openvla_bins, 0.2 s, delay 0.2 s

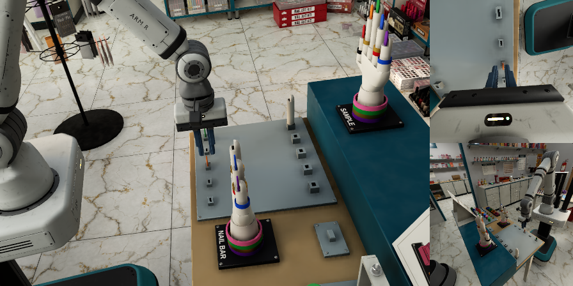R -20 14 952, 11 79 60, -99 13 2, 15. Camera 649, -12 -79 -60

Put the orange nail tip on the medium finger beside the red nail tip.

128 130 130 128 128 128 34
